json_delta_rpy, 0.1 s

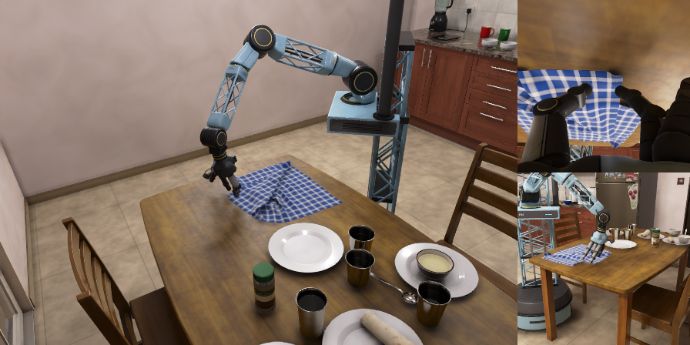R 555 478 52, -14 -16 -98, 78 -62 -1, 40, tips 0 -33 176, 30 125 157, 0 31 178, -30 125 157. Camera 0 1835 968, 26 -83 -50, -96 -27 -5

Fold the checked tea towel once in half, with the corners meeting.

{"arm": {"position": {"x": 0.3, "y": 1.1, "z": -6.1}, "rotation": {"roll": 0.0, "pitch": 0.3, "yaw": -0.2}}}
